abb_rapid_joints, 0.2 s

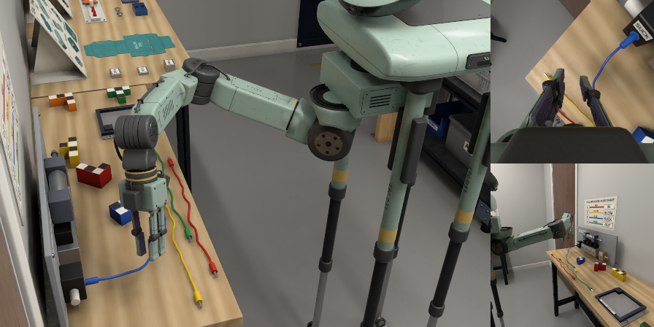R joints 35 106 -80 94 114 -80 16, 735 204 128, 3 33 -94, 72 -66 -21, 27. Torso joints 600. Base. Camera 860 1127 973, -28 -78 -57, -95 32 2
MoveAbsJ [35.5,105.6,-80.5,94.3,114.0,-80.3,15.6], vmax, fine, tool0;
g_MoveTo 27.1;
Set_torso [599.8];
Set_base [0.0,0.0,0.0];

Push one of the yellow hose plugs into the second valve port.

MoveAbsJ [34.7,105.4,-79.2,97.0,113.2,-82.5,9.1], vmax, fine, tool0;
g_MoveTo 26.9;
